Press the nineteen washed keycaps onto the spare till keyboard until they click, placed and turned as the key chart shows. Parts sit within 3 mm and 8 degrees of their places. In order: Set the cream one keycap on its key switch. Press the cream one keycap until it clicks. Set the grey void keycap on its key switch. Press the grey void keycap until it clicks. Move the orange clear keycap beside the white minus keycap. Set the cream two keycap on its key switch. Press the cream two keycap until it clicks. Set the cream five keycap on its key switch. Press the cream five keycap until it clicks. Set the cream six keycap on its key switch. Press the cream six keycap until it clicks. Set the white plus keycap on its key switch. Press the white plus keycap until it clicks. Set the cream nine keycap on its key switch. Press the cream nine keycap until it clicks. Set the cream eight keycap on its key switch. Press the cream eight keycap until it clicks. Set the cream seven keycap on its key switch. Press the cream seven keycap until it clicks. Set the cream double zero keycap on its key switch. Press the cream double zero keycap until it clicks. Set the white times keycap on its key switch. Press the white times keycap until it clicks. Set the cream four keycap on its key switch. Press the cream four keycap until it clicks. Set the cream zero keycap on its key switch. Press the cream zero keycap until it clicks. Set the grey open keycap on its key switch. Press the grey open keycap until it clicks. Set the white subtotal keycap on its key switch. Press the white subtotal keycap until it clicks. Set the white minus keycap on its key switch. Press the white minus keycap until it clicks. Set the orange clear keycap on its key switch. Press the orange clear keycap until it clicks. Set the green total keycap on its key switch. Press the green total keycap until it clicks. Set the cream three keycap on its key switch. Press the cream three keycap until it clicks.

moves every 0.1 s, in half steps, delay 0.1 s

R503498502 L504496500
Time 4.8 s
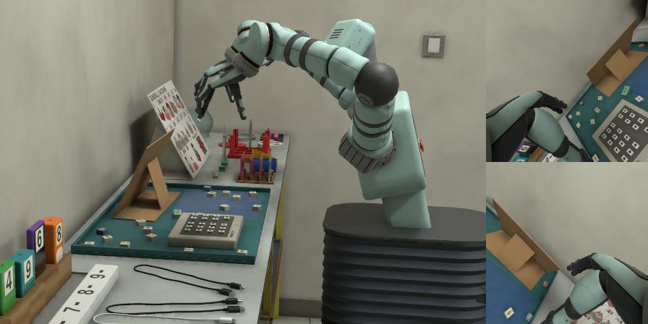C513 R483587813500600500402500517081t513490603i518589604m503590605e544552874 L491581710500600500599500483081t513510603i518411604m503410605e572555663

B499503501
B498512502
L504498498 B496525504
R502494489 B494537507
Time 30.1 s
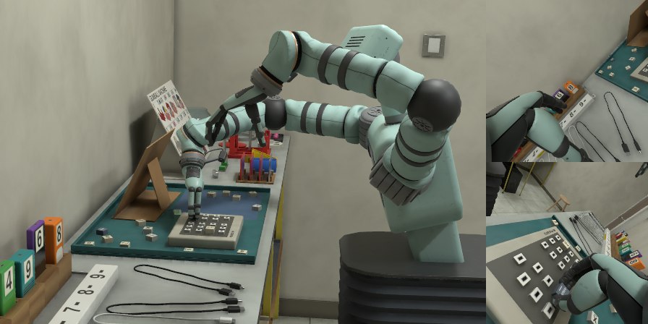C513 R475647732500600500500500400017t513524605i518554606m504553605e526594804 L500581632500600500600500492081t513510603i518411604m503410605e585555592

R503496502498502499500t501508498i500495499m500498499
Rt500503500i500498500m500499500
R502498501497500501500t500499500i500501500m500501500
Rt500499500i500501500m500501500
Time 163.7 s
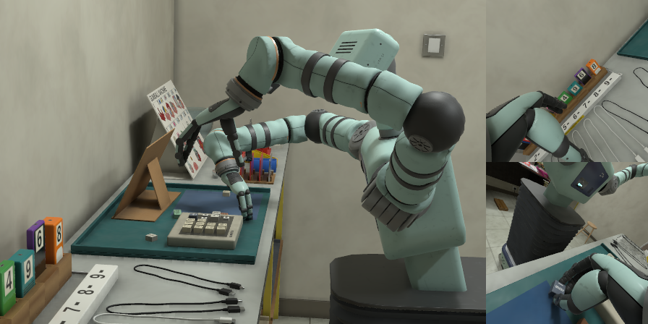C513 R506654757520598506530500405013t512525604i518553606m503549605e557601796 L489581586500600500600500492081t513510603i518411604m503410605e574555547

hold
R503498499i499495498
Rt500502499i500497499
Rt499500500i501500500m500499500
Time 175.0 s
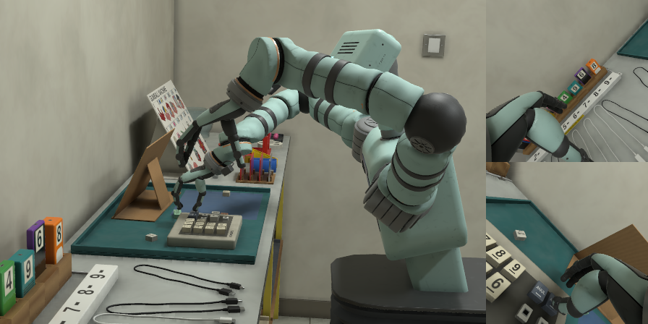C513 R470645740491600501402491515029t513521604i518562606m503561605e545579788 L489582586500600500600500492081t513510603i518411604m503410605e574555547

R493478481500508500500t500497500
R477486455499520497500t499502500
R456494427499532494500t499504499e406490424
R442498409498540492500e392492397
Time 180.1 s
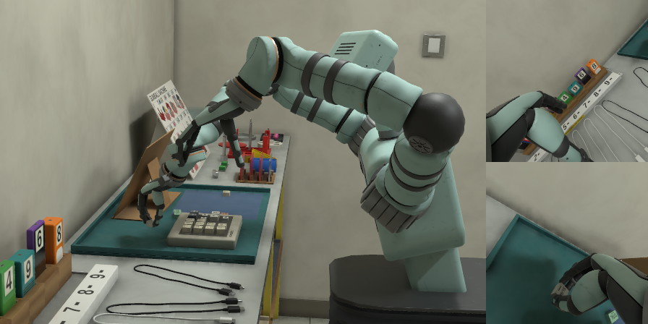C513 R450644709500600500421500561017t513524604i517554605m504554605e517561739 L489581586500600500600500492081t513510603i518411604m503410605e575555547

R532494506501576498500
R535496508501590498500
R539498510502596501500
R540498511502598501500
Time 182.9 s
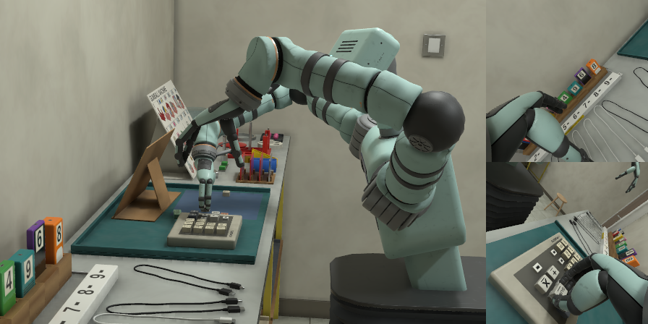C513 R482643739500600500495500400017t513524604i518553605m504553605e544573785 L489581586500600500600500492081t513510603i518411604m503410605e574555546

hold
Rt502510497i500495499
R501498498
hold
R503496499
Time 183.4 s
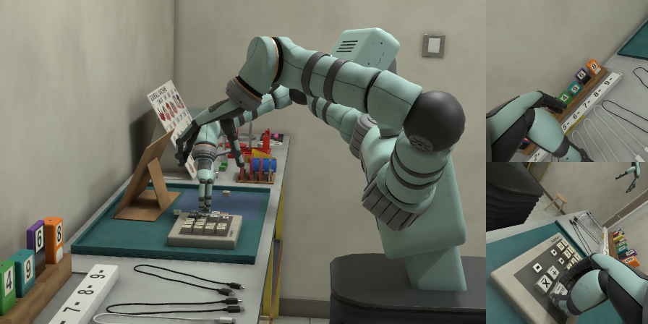C513 R481643738500600500495500400017t514524604i518554605m504553605e544573785 L489581586500600500600500492081t513510603i518411604m503410605e575555546

hold
hold
R500502500497496501500
R498506499494492501500
R500508500
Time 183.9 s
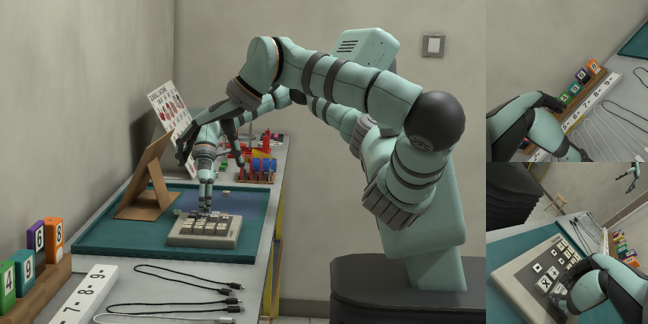C513 R481643738500600499497499400017t514525604i518554605m504553605e543573785 L489581586500600500600500492081t513510603i518411604m503410605e575555546

R502508501
R502506501
R502506501
Rt499509497
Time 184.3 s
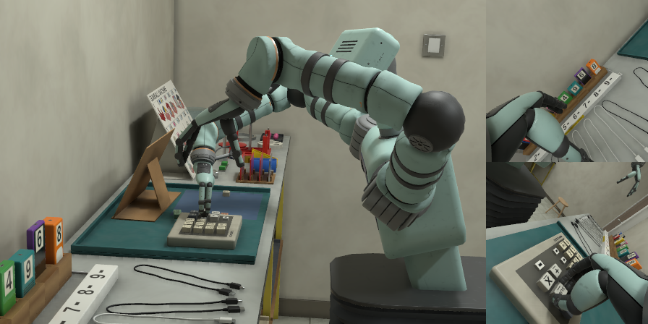C513 R481646738500600497499497400017t514525604i518554605m504553605e542575785 L489581586500600500600500492081t513510603i518411604m503410605e575555546

hold
hold
hold
R503496499497498501500t500505499i500497499m500498499
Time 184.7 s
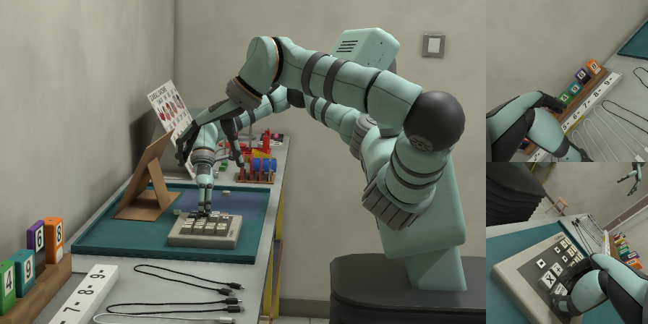C513 R481647738500600497499497400017t513524604i518554605m504553605e542575785 L489581586500600500600500492081t513510603i518411604m503410605e575555546

Rt501500500i500501500m500499500
R503498499497500501500t500499500m500501500
Rt500499500i500502500m500502500
R502496501t500498500i500502500m500503500
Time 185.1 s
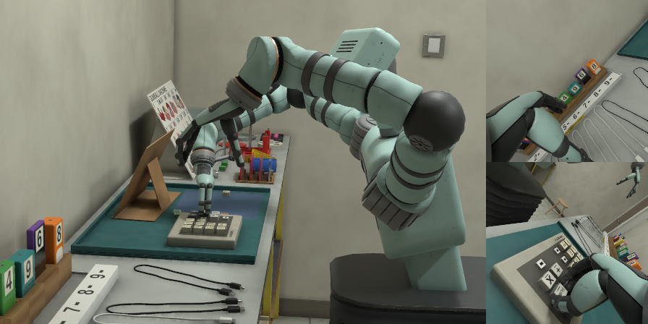C513 R481647738499600496500496400019t514523604i518555605m504554605e542576785 L489581586500600500600500492081t513510603i518411604m503410605e575555546

R502494501498500499500t500498500i500503500m500504500
R503486499496500500500t500497500i500503500
R502478497494500501500t500498500i500503500m500503500
R501482484493500500500t499499500m500502500
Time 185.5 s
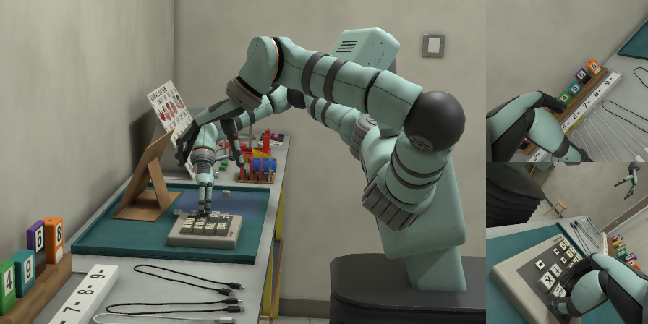C513 R481645738500600493500493400025t514520604i518558605m504558605e543576786 L489581586500600500600500492081t513510603i518411604m503410605e575555546

R501490472493500500500
R502500478496500500500
R502506489
R501516498
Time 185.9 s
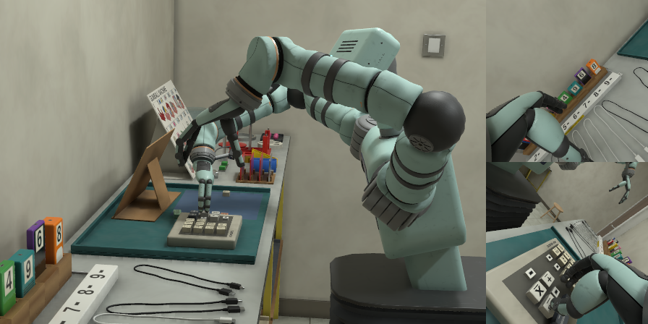C513 R481644734500599490500490401027t513519604i518559605m504559605e542576785 L489581586500600500600500492081t513510603i518411604m503410605e575555546

R502522501
R503522499t500499501
Rt500498501
R500520500
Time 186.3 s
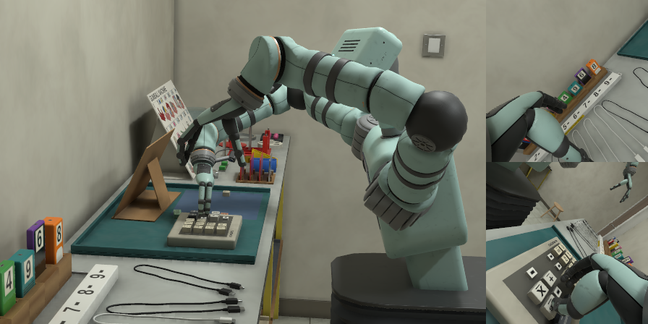C513 R481645734499600490500490400026t512520603i518559605m504559605e541577785 L490581586500600500600500492081t513510603i518411604m503410605e574554546

hold
R502516501t500499501i500499500m500499500
R502498501t500500501i500498500
R503480502t500504500i499496499m500497499
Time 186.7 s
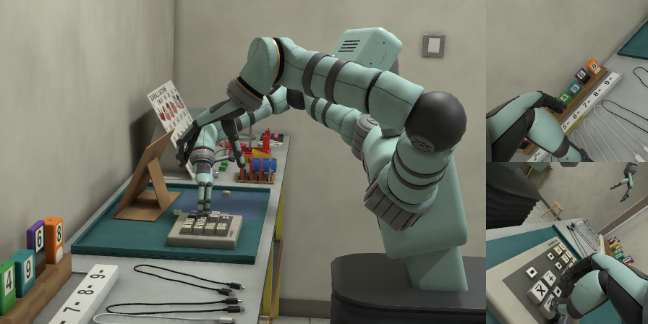C513 R481645734499600491499491400026t513521603i518559605m504559605e541577785 L490581586500600500600500492081t513510603i518411604m503410605e574555546

R501474510494504501500t501509498i499493498m500496498
R501478524492510502500t500499500i500501500m499500500
R497488557482522505500m500501501
R491496586474532507500m500502501
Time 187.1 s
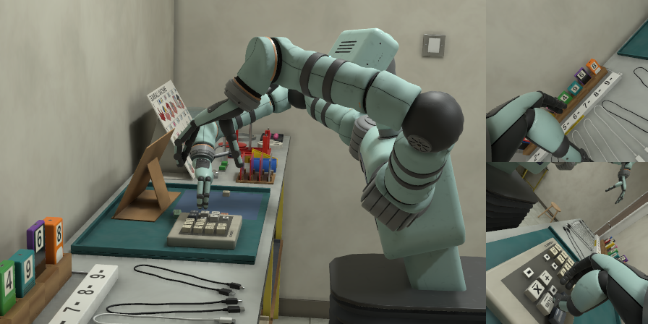C513 R480642736499599488496488401017t513526603i517554604m503556604e544576787 L489581586500600500600500492081t513510603i518411604m503410605e575555546

R489500597474534507500
R491504586479532508500
R495520553486522508500
R498536522493510503500e493518503
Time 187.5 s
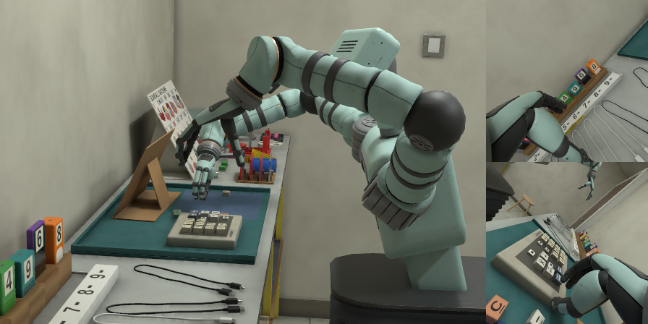C513 R478642755489595471474469409025t513520604i518558605m503558605e554581793 L489581587500600500600500492081t513510603i518411604m503410605e575555546

R500536504e484512499
R501528498e486510496
R503514499
hold
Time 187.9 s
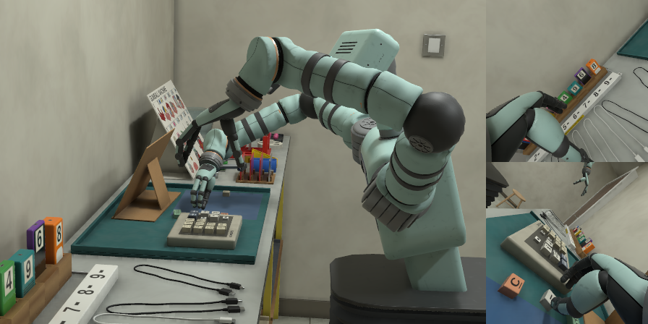C513 R477650758486594469470466411025t513520604i518558605m503558605e553584793 L489581586500600500600500492081t513510603i518411604m503410605e574555547

hold
hold
R503506499
R504514498
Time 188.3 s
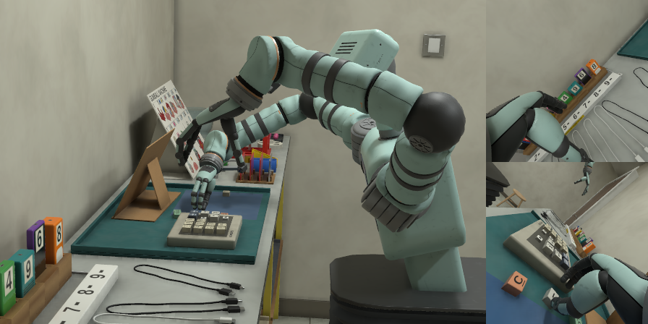C513 R477650758486594469471466411025t513520604i518558605m503558605e553584793 L490581586500600500600500492081t513510603i518411604m503410605e575555547

R503514499499500502500
R503510499
R503506499
hold
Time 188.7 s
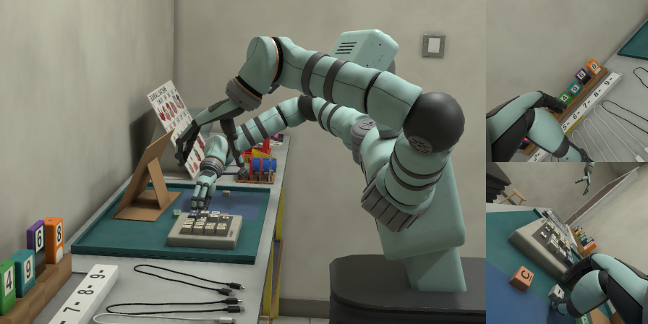C513 R477653758485594468471465411025t513520604i518558605m503558605e552586793 L489581586500600500600500492081t513510603i518411604m503410605e574555547

hold
hold
R501498498t500504500i500496500m500495500
R501500498
Ri500496500m500495500
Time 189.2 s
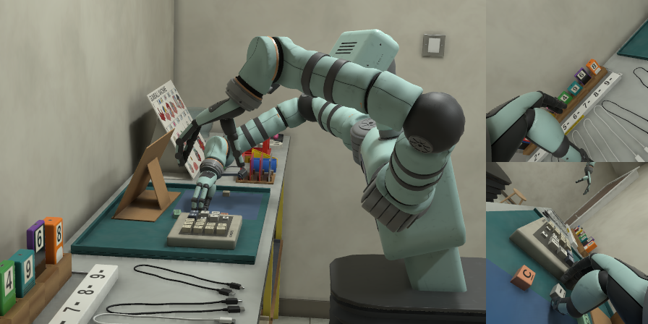C513 R477654758485594468471465411022t513522604i518557605m503556605e552586793 L489581586500600500600500492081t513510603i518411604m503410605e574555547

Rt500503500i500496500m500497500
Rt500503500
Rt500499500i499500500m500499500
Rt500503499i500499499m500499499
hold
Rt500504499i500498499m500498499
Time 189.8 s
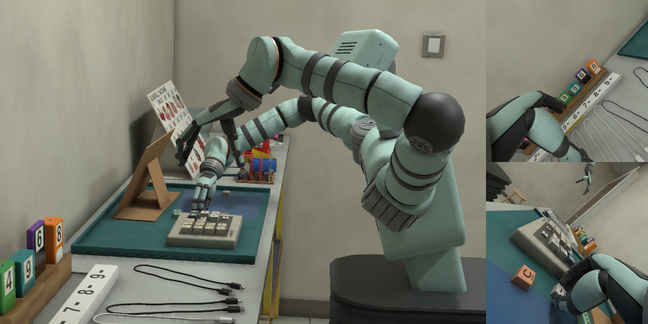C513 R477654758485594468471465411017t513524604i517553605m503553605e552586793 L489581586500600500600500492081t513510603i518411604m503410605e574555547

Ri500498500
hold
hold
Rm500498500
hold
